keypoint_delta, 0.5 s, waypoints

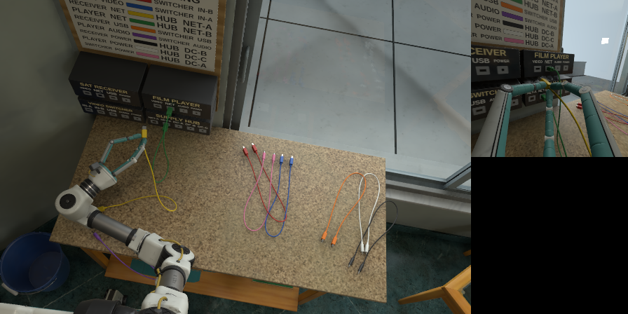R -209 1158 618, 64 -5 76, 69 46 -55, 8, tips 0 -15 199, 7 4 200, -8 4 200. Base. Camera 1419, 8 89 44, 100 -8 0

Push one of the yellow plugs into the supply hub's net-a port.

R476563487532517476519496477t500500500i488498496m512498496 B500500500
